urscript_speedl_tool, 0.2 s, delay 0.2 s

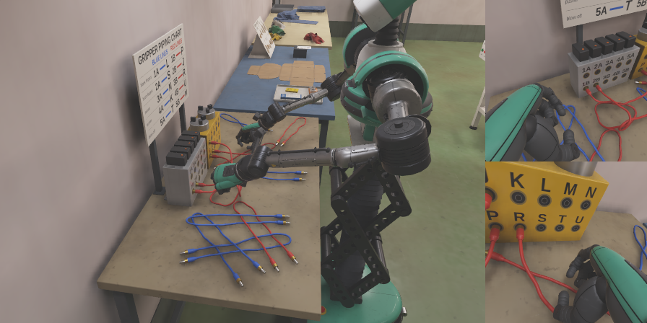R 6 784 1373, -23 94 -25, -73 0 69, 12, tips 17 28 106, 18 66 108, 7 44 74, -10 40 66, -21 39 60. L -38 638 900, 9 87 49, 98 1 -20, 13, tips 18 -27 106, 17 -67 108, 6 -43 74, -10 -40 66, -22 -39 59. Base. Camera 818, 0 53 85, 100 0 0

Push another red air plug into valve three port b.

speedl(in_tool([-0.018, 0.021, 0.048, -0.01, 0.01, -0.03]), a=5) # right
rq_move(242) # right
set_thumb([0.003, 0.015, -0.005]) # right
set_index([0.003, -0.013, -0.007]) # right
set_middle([0.000, 0.000, 0.000]) # right
set_ring([0.000, 0.000, 0.000]) # right
set_little([-0.002, 0.005, -0.005]) # right
speedl(in_tool([0.000, 0.000, 0.000, 0.00, 0.00, 0.00]), a=5) # left
rq_move(219) # left
set_thumb([0.000, 0.000, 0.000]) # left
set_index([0.000, 0.000, 0.000]) # left
set_middle([0.000, 0.000, 0.000]) # left
set_ring([0.000, 0.000, 0.000]) # left
set_little([0.000, 0.000, 0.000]) # left
set_base([0.000, 0.000, 0.00])
